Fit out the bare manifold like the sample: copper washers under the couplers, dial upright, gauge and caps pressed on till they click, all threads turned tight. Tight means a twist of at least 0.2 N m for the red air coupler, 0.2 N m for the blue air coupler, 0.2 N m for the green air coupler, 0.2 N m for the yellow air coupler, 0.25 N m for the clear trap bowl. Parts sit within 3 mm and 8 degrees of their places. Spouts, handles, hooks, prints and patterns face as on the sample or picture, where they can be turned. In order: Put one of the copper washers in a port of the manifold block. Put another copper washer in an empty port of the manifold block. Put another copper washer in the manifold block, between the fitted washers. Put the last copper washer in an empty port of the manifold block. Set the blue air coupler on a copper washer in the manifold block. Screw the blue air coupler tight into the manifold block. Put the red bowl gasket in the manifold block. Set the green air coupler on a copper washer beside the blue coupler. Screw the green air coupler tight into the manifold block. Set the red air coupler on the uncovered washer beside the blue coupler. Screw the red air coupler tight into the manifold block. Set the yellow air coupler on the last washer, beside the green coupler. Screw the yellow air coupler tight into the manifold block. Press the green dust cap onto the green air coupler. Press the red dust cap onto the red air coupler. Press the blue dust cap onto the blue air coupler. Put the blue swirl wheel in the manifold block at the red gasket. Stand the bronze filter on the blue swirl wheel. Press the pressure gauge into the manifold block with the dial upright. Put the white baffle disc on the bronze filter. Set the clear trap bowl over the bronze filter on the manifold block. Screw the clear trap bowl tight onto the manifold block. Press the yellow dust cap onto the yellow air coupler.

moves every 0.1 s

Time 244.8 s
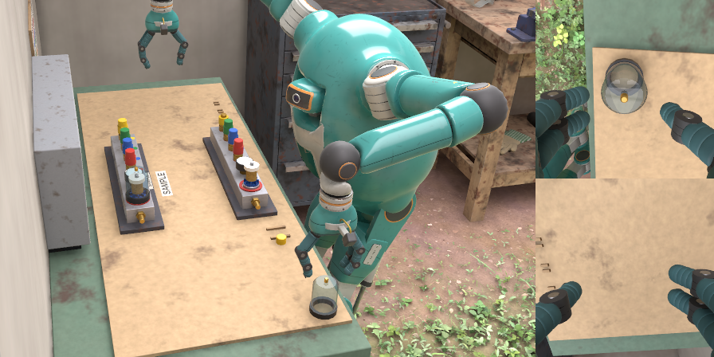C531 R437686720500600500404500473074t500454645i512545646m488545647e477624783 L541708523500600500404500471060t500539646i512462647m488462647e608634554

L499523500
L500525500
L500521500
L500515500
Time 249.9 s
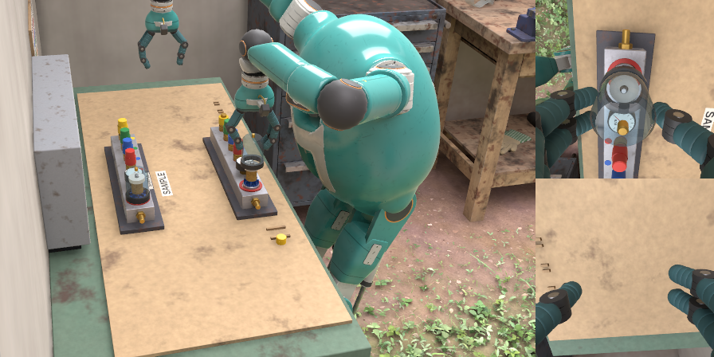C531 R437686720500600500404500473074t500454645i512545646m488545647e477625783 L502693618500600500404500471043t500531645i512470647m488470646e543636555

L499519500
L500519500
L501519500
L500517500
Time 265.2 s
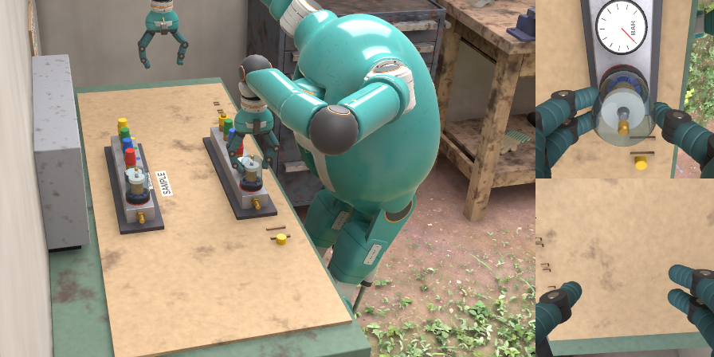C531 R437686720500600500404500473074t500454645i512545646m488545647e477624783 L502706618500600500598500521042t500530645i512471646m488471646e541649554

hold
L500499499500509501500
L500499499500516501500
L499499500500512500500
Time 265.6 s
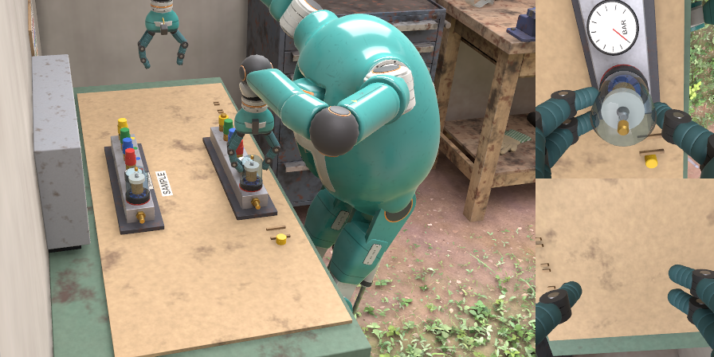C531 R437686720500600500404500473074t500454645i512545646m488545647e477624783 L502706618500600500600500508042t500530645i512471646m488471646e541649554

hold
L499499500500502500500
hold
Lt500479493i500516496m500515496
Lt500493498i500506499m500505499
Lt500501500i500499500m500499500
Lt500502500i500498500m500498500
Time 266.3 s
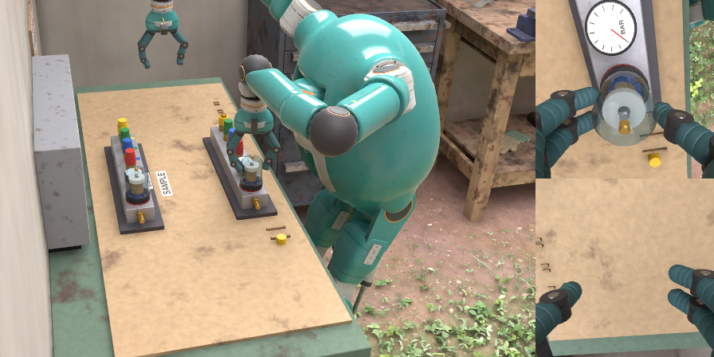C531 R437686720500600500404500473074t500454645i512545646m488545647e477624783 L502706618500600500600500506045t500532645i512470647m488470646e541649554

L500499500t500502500i500497500m500496500
Lt500503500i500496500m500496500
Lt500505500i500495500m500495500
Lt500504500m500496500
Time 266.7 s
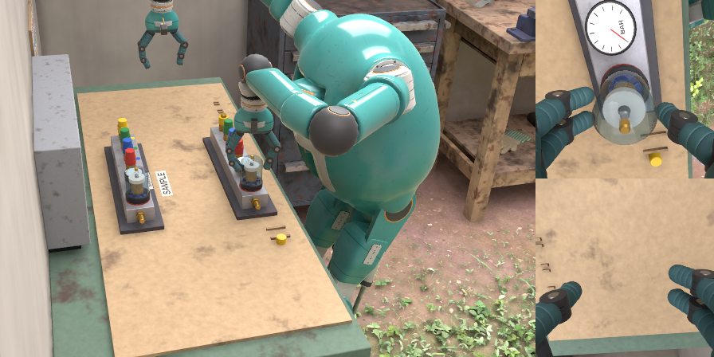C531 R437686720500600500404500473074t500454645i512545646m488545647e477624783 L502706618500600500600500505054t500536645i512465647m488466646e541649554

Lt500502500
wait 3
L500498500
L500488500
L500476500t500496500i500504500m500504500
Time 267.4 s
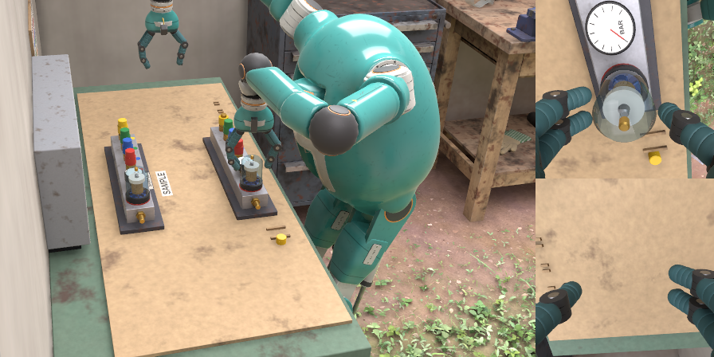C531 R437686720500600500404500473074t500454645i512545646m488545647e477624783 L502704618500600500600500505056t500537645i512464647m488464646e541648554

L500464500t500488500i500512500m500512500
L501457499500497500500t500491500i500508500m500508500
L503460496500481500500t500493499i500506499e508475502
L505470491500463500500t500497500i500503500m500502500e514477500
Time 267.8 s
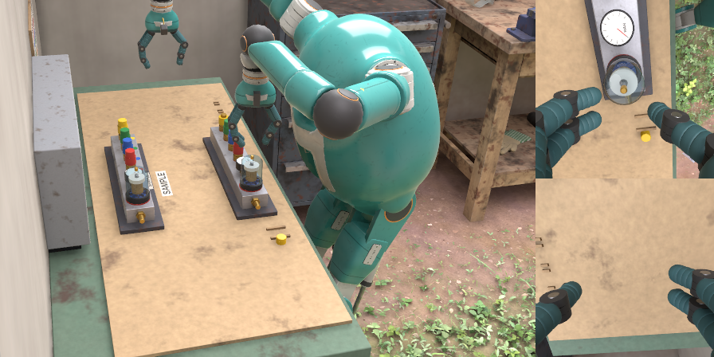C531 R437686720500600500404500473074t500454645i512545646m488545647e477625783 L502687617500600500599500517038t500528645i512473646m488472646e543639555

L509489483500454500500t500494499i500504499m500504499e523487495
L512507477500451500500t500485495i500512497m500512497e530496491
L513518475500450500500t500498500i500502500m500502500e532500490
L513521476500451500500t500492498i500507499m500507499
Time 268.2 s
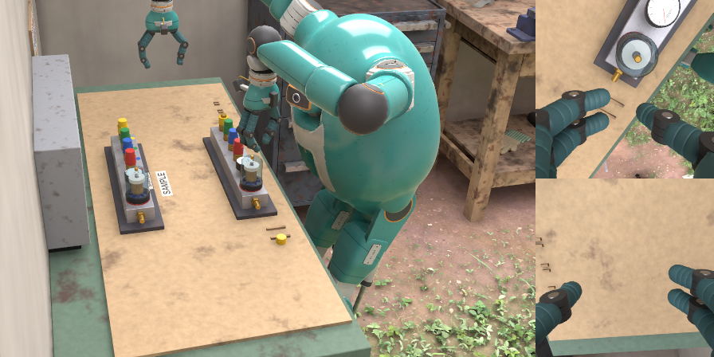C531 R437686720500600500404500473074t500454645i512545646m488545647e477624783 L506688608500600500563500578021t500518643i512480645m488480645e555636551

L513521478500452500500t500507503i500496502m500496502
L512521478500451500500t500506502
L512521477500451500500
L513521476500451500500
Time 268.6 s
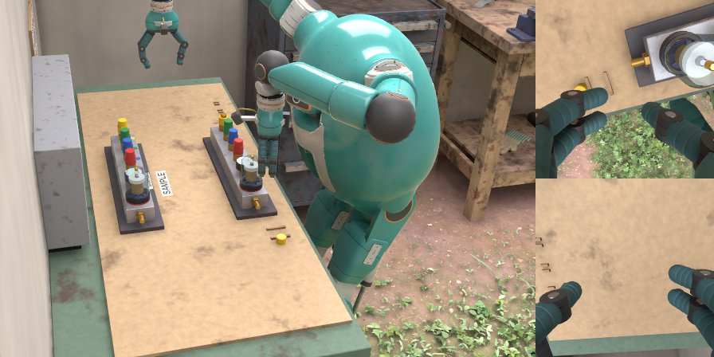C531 R437686720500600500404500473074t500454645i512545646m488545647e477625783 L511697598500600500494500600030t500524645i512477647m488477647e567638548

L513521477500451500500
L512521477499451500500i500499500e526500499
L512522477499451500500e524499501
L512522478500451500500
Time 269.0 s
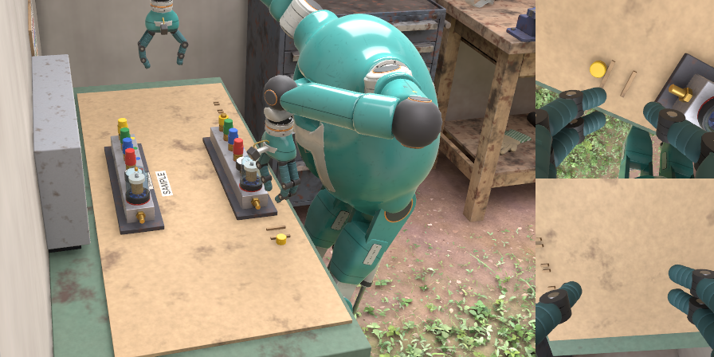C531 R437686720500600500404500473074t500454645i512545646m488545647e477624783 L516706587500600500429500571031t500525645i512476647m488476647e579639547

L511525480500450500500
L509526483500454500500
L506526489500469500500
L503522494499486500500
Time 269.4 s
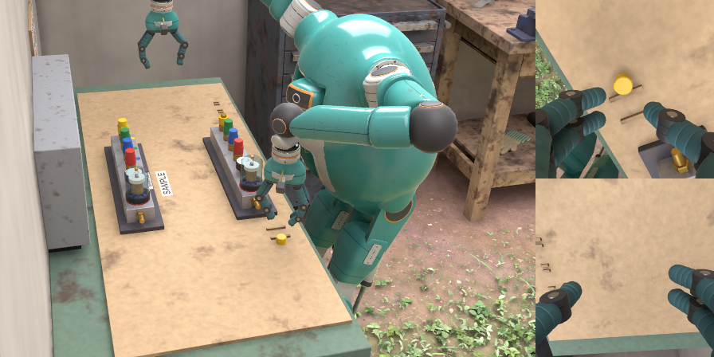C531 R437686720500600500404500473074t500454645i512545646m488545647e477624783 L520718580500600501401500515032t500525645i512476647m488476647e585641546

L501513498499495500500
hold
hold
L500500500
L500502500
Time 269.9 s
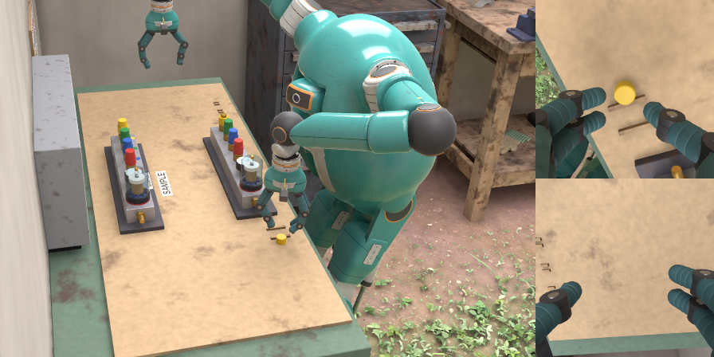C531 R437686720500600500404500473074t500454645i512545646m488545647e477624783 L520721579500600500401500510032t500525645i512476647m488476647e584642546

L499510500
L499517500
L499518499500499500500
L499515499
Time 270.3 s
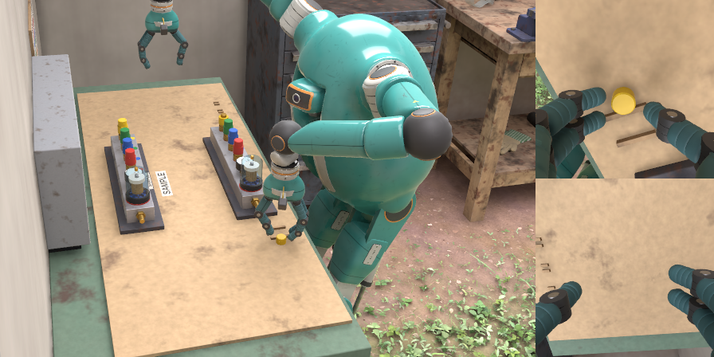C531 R437686720500600500404500473074t500454645i512545646m488545647e477624783 L520727579500600500401500510032t500525645i512476647m488476647e582644545

L500509500
hold
hold
Lt500496500i500504500m500504500
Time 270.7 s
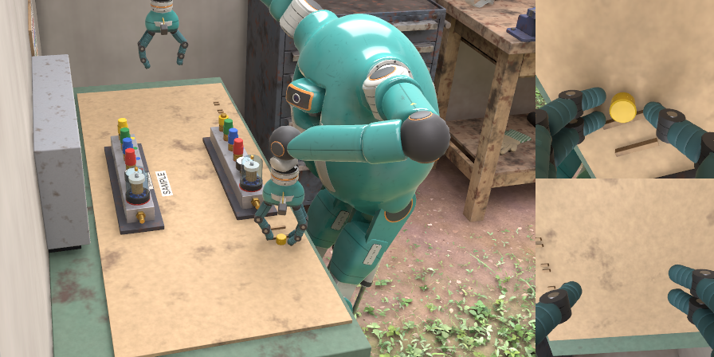C531 R437686720500600500404500473074t500454645i512545646m488545647e477624783 L520729579500600500400500510031t500525645i512476647m488476647e582645545

Lt500495500i500505500m500505500
Lt500495500i500505500m500505500
Lt500495500i500505500m500505500
Lt500495500i500505500m500505500
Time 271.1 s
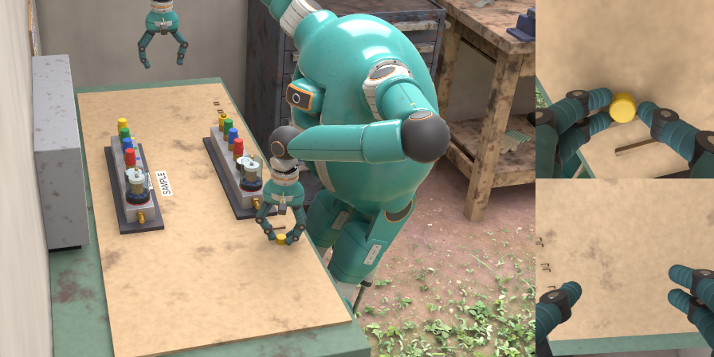C531 R437686720500600500404500473074t500454645i512545646m488545647e477624783 L520729579500600500400500510020t500519646i512482647m488482647e582645545

Lt500501500i500505500m500505500
Lt500501500i500505500m500505500
Li500505500m500506500
Li500506500m500503500
Lt500498499i500501499
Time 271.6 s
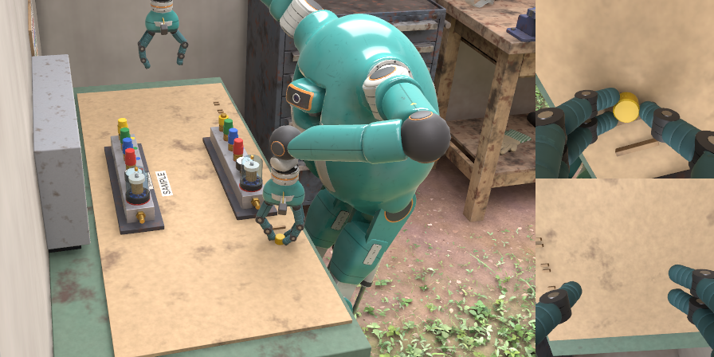C531 R437686720500600500404500473074t500454645i512545646m488545647e477624783 L520729579500600500400500510016t500521646i512488647m488487647e582645545

Lt500494498i500502498m500503498
Lt500490497i500504498m500505498
Lt500490497i500506498m500507497
hold
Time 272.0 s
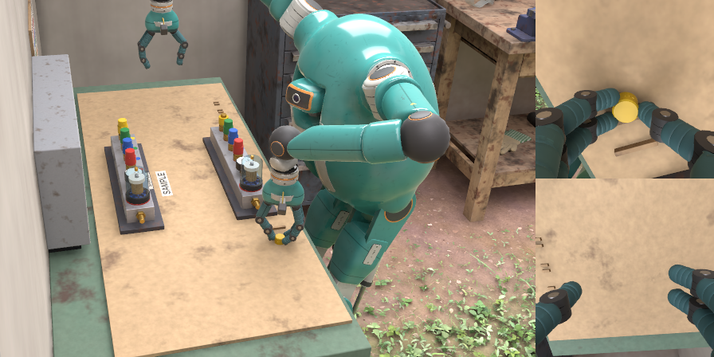C531 R437686720500600500404500473074t500454645i512545646m488545647e477624783 L520729579500600500400500510014t500519645i512488646m488487647e582645545

hold
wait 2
L501500500
hold
hold
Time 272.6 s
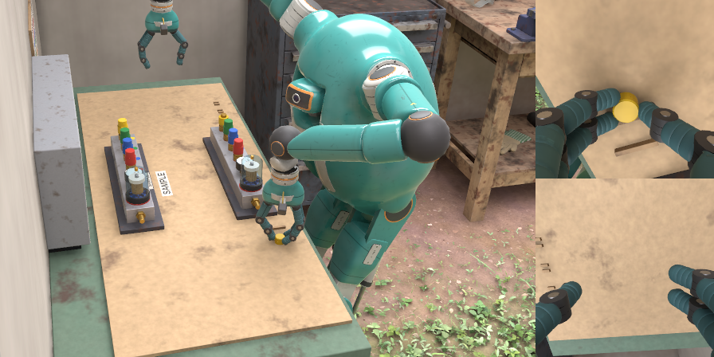C531 R437686720500600500404500473074t500454645i512545646m488545647e477624783 L520729579500600500400500510014t500519646i512488646m488488646e582645545

L501490500
L501478501
L500463503
L498451506
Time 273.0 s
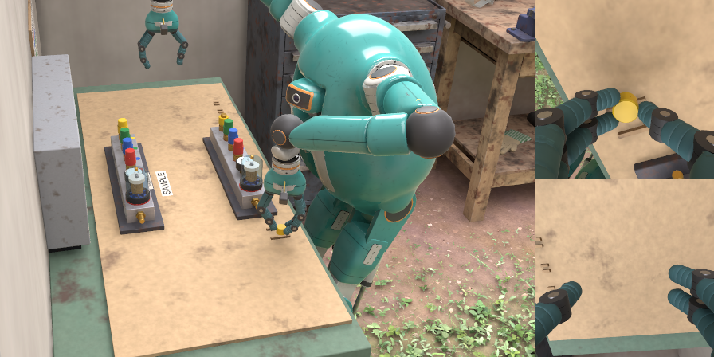C531 R437686720500600500404500473074t500454645i512545646m488545647e477624783 L520720580500600500400500510014t500519646i512488646m488488646e584642546

Re500500500 L494446513500499500500e497483504
L490447523500497500500
L485455535500495500500
L481466545500494499500
